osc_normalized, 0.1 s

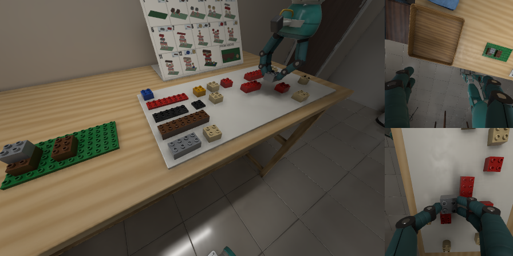R 315 -481 842, 1 -1 -100, 99 -16 1, 25, tips 0 -21 145, 12 21 146, -12 21 147. L 441 400 1124, 0 0 -100, 0 -100 0, 126, tips 0 75 145, 12 -74 147, -12 -74 147. Base. Head -39 46. Camera 169 -51 998, 54 -44 -72, -63 -78 0

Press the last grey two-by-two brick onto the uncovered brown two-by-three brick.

[0.043, 0.146, 0.000, 0.000, 0.000, 0.000, 0.84, 0.000, 0.000, 0.000, 0.000, 0.000, 0.000, 0.000, 0.000, 0.000, 0.000, 0.000, 0.000, 0.000, 0.000, 0.000, -1.00, 0.000, 0.000, 0.000, 0.000, 0.000, 0.000, 0.000, 0.000, 0.000, 0.000, 0.000, 0.000, 0.000, 0.000]
